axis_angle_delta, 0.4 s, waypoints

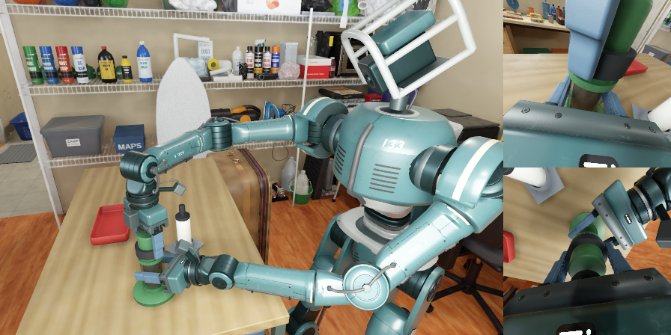R 598 -214 141, 1 0 -100, -23 97 -1, 65. L 607 -225 72, 62 -76 -20, -78 -63 0, 55. Base. Camera 745 405 628, -53 -74 -42, -82 57 2

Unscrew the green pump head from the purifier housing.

right position: -0.1 0.1 0.0; rotation: 0.00 0.00 1.00 5.7; gripper: 5.5
left position: 0.1 0.2 -0.4; rotation: -0.03 0.85 -0.52 0.6; gripper: 4.5
base: -0.1 -0.1 0.0
